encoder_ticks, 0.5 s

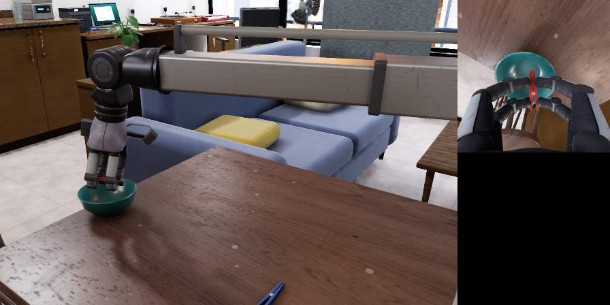R joints -64 292 318 0 -79 -108, 548 1023 72, 8 17 -98, -99 14 -6, 5, tips 18 -11 130, 18 9 130, -18 12 130, -18 -12 130. Torso joints 704. Camera -233 888 449, 92 -14 -38, -15 -99 0
1320,292,318,2051,1149,815,5,18,-11,130,18,9,130,-18,12,130,-18,-12,130,704

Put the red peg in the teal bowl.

1328,301,318,2051,1164,860,0,18,-8,127,18,2,127,-18,3,125,-18,-4,126,703
